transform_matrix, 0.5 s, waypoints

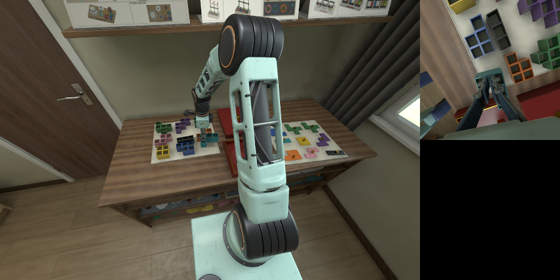R 525 64 123, 1 0 -100, 99 -12 1, 6. Base. Camera -5 122 733, 63 -12 -77, -18 -98 0
matrix: 0.119 0.993 0.014 0.525 0.993 -0.119 0.001 0.064 0.003 0.013 -1.000 0.123; gripper: 0.006
base: 0.000 0.000 0.000

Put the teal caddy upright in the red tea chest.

matrix: 0.766 0.643 0.005 0.483 0.643 -0.766 0.004 -0.030 0.006 0.000 -1.000 0.128; gripper: 0.000
